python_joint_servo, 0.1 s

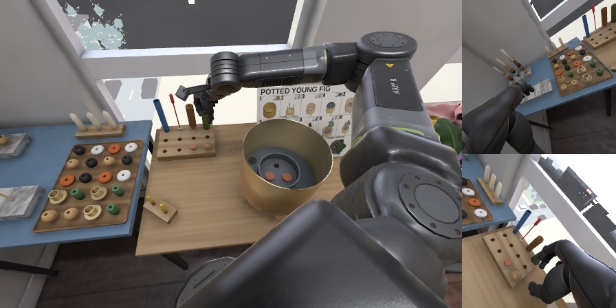R joints 95 61 -101 113 55 -64 67, 497 -266 242, -1 0 -100, 100 -7 -1, 32, tips 14 23 124, 24 70 126, 7 70 125, -10 40 66, -22 39 60. L joints 100 97 -85 121 90 -65 11, 372 403 339, 0 0 -100, -97 26 0, 96, tips 14 31 112, 21 -124 112, 4 -125 113, -13 -125 110, -29 -121 89. Torso joints 312. Base. Head -36 52. Camera 64 -44 675, 48 -36 -80, -59 -81 2
right.servo_j([1.663, 1.062, -1.761, 1.979, 0.962, -1.121, 1.166])
right.gripper.move(0.032)
right.move_thumb(0.014, 0.023, 0.124)
right.move_index(0.024, 0.070, 0.126)
right.move_middle(0.007, 0.070, 0.125)
right.move_ring(-0.010, 0.040, 0.066)
right.move_little(-0.022, 0.039, 0.060)
left.servo_j([1.744, 1.689, -1.485, 2.115, 1.562, -1.143, 0.192])
left.gripper.move(0.096)
left.move_thumb(0.014, 0.031, 0.112)
left.move_index(0.021, -0.124, 0.112)
left.move_middle(0.004, -0.125, 0.113)
left.move_ring(-0.013, -0.125, 0.110)
left.move_little(-0.029, -0.121, 0.089)
torso.move(0.312)
base.move(0.000, 0.000, 0.000)
head.move(-0.629, 0.904)

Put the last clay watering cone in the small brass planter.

right.servo_j([1.541, 0.826, -1.775, 1.798, 0.803, -1.295, 1.590])
right.move_thumb(0.015, 0.023, 0.124)
right.move_little(-0.021, 0.039, 0.060)
left.servo_j([1.743, 1.689, -1.486, 2.114, 1.563, -1.142, 0.191])
left.move_thumb(0.015, 0.031, 0.112)
left.move_index(0.021, -0.124, 0.111)
left.move_little(-0.029, -0.121, 0.088)
head.move(-0.627, 0.903)
